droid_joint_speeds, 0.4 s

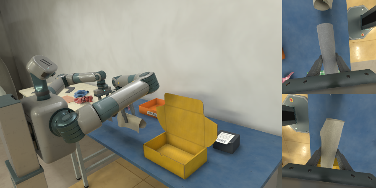R joints 105 13 -100 103 -77 98 -3, 531 -48 164, 0 -29 -96, 100 1 -1, 57. L joints 98 51 -88 117 98 -94 -23, 534 258 163, 0 0 -100, -100 -1 0, 51. Torso joints 618. Base. Camera -230 -1109 751, 61 73 -31, 74 -66 -11

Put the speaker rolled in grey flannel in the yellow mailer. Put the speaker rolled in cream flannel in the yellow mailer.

[0.00, 0.00, 0.00, 0.00, 0.00, 0.00, 0.00, 0.63, 0.00, 0.00, 0.00, 0.00, 0.00, 0.00, 0.00, 0.72, 0.000, -0.008, -0.043, 0.000]
